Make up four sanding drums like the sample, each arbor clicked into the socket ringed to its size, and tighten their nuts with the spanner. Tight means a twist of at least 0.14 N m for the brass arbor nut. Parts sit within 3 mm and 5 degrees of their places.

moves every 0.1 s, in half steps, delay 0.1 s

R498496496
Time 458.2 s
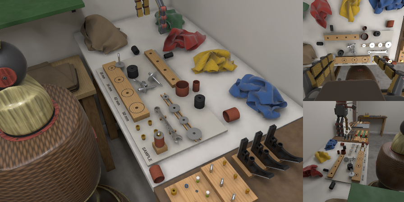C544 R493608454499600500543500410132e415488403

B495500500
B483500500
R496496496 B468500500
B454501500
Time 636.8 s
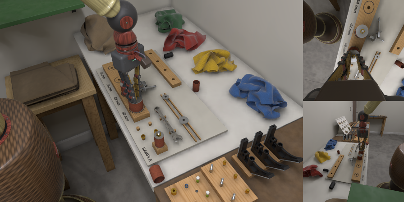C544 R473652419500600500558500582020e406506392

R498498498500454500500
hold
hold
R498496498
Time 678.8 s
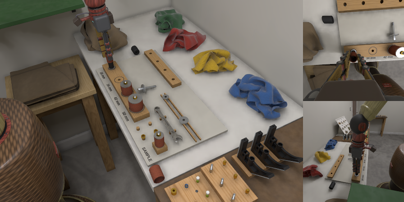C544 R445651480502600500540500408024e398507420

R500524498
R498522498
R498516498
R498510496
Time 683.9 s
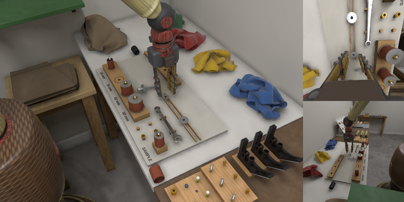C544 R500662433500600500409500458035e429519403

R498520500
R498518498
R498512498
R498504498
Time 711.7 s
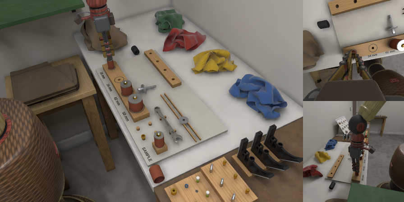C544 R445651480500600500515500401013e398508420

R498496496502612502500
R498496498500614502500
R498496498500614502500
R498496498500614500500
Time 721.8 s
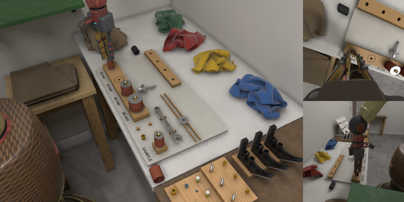C544 R445652480500600500581501441020e398508420

R500496498500388500500
R498496498500388500500
R500496498500388498500
R500496498500388498500
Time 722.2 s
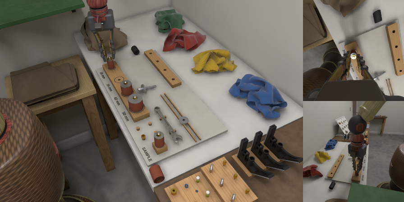C544 R445652480499600500598501520020e399508421

R498496496500388498500
R498496496500388500500
R498498498500388500500
R500498498500390500500
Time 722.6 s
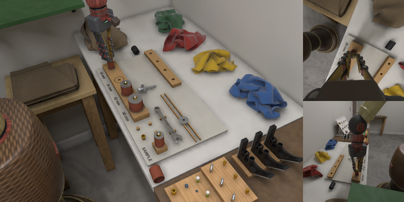C544 R445652480499600500552501585020e398508421

R500496498500404498500
R500496498500424498490
R498496498500456500500
R498496496500484500500
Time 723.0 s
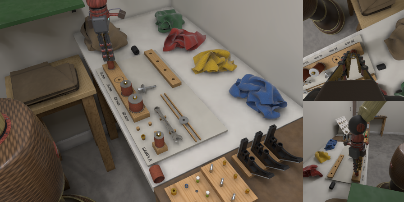C544 R445652480500600500489500599020e398508421

hold
hold
hold
hold
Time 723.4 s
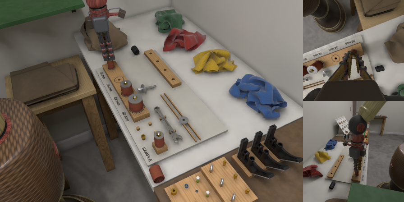C544 R445652480500600500488500599013e398508421

hold
R498496496500546500500
R498496496500592502500
R498496496500610502500
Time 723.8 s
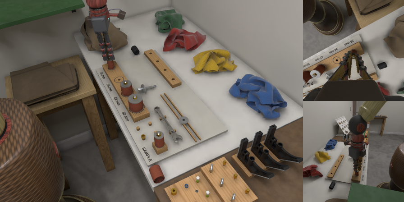C544 R445652480500600500520500598012e398508421

R498496496500614500500
R498496496500614500500
R498496496500614500500
R498496496500614502500
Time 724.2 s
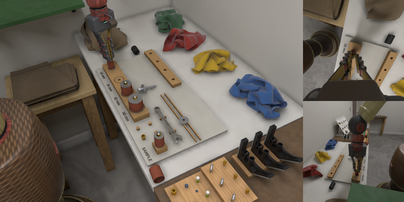C544 R445652480500600500579500561012e398508421

R498496496502614502500
R498496496500614500500
R498496496500614500500
R498496498500612502500
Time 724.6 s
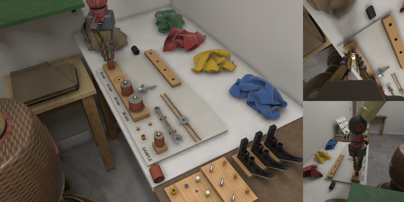C544 R445652480500600500598500482012e398508420

R498496498502612502500
R498496498500614502500
R498496498500614500500
R498498498500612500500
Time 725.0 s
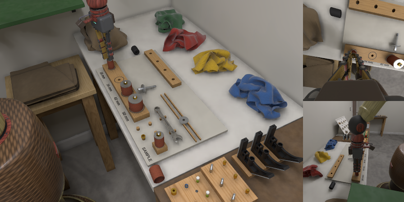C544 R445652480499600500553500415012e399508421

R498498498502612500500
R498498498502612502500
R498498498502612502500
R498498498500612500500
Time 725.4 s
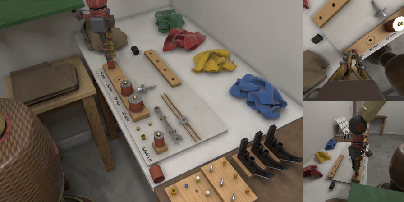C544 R445652480500600500474500404012e398508421

R498498498500612500500
R498498498502612500500
R498498498502612500500
R498498498502612500500
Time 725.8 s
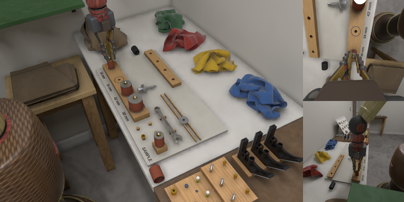C544 R445652480500600500407500463012e398508421

R498498498500610502500
R500498496500598502500
R500498496500578500508
R498498496502544500500
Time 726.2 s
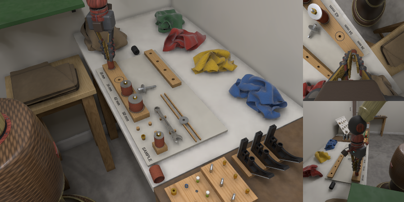C544 R445652480500600500406500533012e399508421

hold
R498498496500502500500
hold
hold
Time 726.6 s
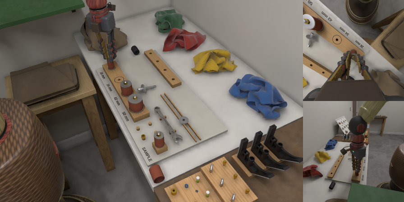C544 R445652480500600500408500539020e398508421

R500494498
hold
R500496498
hold
hold
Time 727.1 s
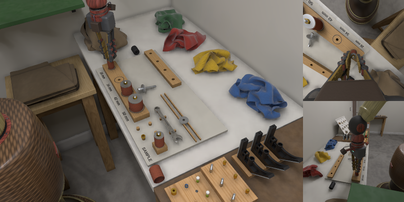C544 R445652480500600500408500539020e399508421

R498496498500454500500
R498496498500408500500
R500496498500390500500
R500496496500388498500
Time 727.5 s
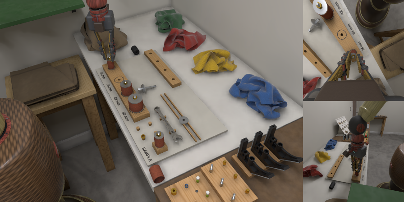C544 R445652480500600500400500497020e398508421

R500496496500388498500
R498496496500388500500
R498496498500388500500
R500498498500388500500
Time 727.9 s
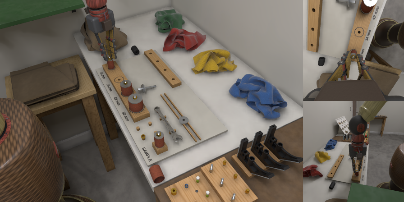C544 R445652480500600500434500425020e398508421

R500498498500386500500
R498496498500386500500
R498496498500388500500
R498496496500388498500
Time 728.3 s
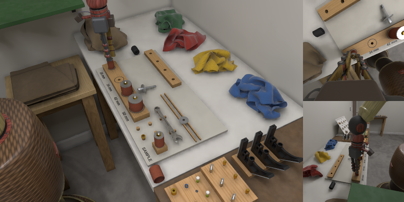C544 R445652480499600500521500402020e399508421

R500496496500388498500
R500496496500388500500
R500496498500388500500
R500498498500388500500
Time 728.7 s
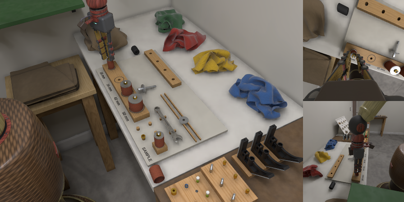C544 R445652480499600500581501441020e399508420

R498498498500388498500
R498496498500388498500
R498496496500388500500
R500496496500388500500
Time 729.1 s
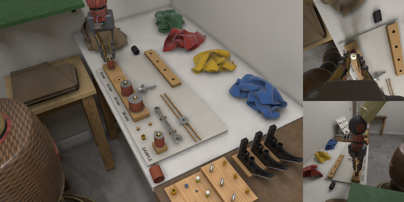C544 R445652480499600500596501529020e399508421

R500496498500388498500
R500496498500388498500
R498496498500388500500
R498498498500390500500
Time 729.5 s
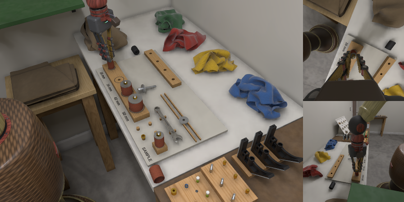C544 R445652480500600500552500585020e398508421

R500496498500404500500
R498496496500422498489
R498496496500456498500
R498498496500484500500
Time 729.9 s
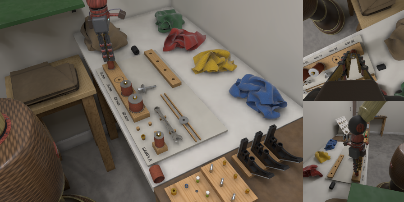C544 R445652480500600500490500600020e398508421

hold
R500496498
hold
hold
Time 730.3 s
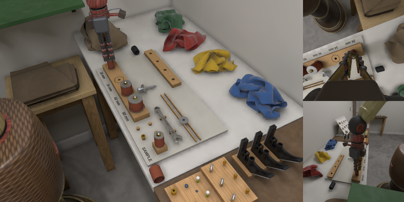C544 R445652480500600500487500599013e398508421

hold
hold
hold
R498496496500544500500
R498496496500588500500
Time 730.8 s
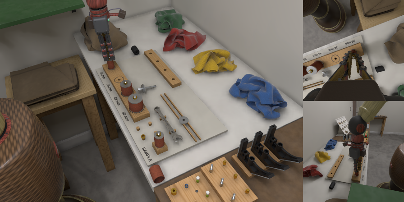C544 R445652480500600500491500600012e398508421

R498496496500604500500
R498496496500606502500
R498496496500606502500
R498496496500606500500
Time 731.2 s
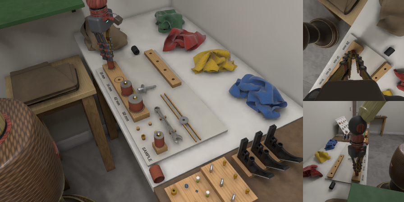C544 R445652480500600500554500584012e398508421

R498496496500606500500
R498496496500606500500
R498496496500606502500
R498496496502606502500
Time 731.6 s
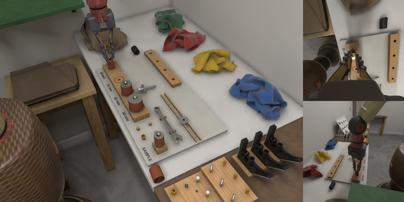C544 R445652480500600500598500521012e398508421

R498496496502608500500
R496496496500606500500
R498496498500606502500
R498496498500600502500
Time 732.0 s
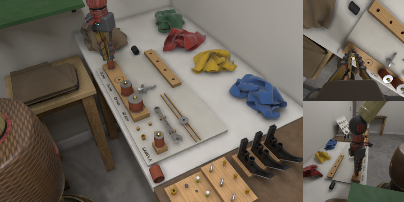C544 R445652480500600500584500446012e398508420

R498496498500572502500
R498496498500542500500
R498496498502526500500
R498496498502522500500
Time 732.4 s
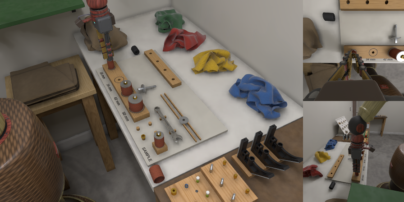C544 R445652480500600500544500410012e399508421

R498496498500522500500
R498496498500524500500
R498496498502530502500
R498496498502538502500
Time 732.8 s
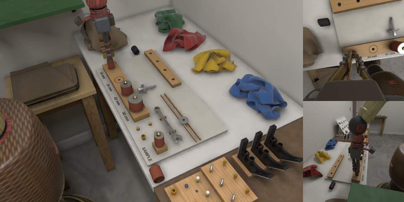C544 R445652480500600500525500403012e399508421

R498496498500542500500
R498496498500542500500
R498496498500542500500
R498496498502542500500
